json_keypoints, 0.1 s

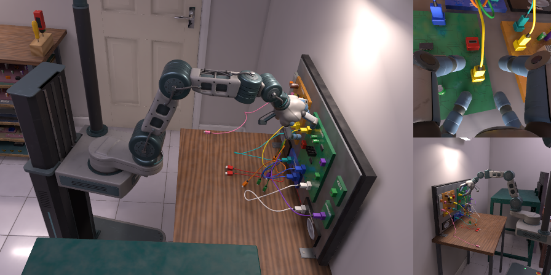R 751 152 351, 60 39 -69, 21 76 62, 69, tips 0 -47 157, 46 0 157, 0 41 158, -38 0 156. Base. Camera 527 -919 1068, -9 78 -62, 98 18 9
{"arm": {"points": [678.4, 104.6, 434.5, 741.3, 118.2, 323.9, 760.1, 185.8, 378.7], "thumb": [0.0, -46.7, 157.0], "index": [46.1, 0.0, 156.7], "middle": [0.0, 41.4, 158.0], "ring": [-38.0, 0.0, 156.0]}, "base": [0.0, 0.0, 0.000]}

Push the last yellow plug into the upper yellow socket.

{"arm": {"points": [641.7, 98.6, 453.8, 703.5, 108.6, 340.2, 724.3, 183.4, 400.7], "thumb": [0.0, -49.5, 156.8], "index": [49.9, 0.0, 157.1], "middle": [0.0, 48.4, 157.8], "ring": [-62.1, 0.0, 155.8]}, "base": [0.2, 0.0, 0.000]}
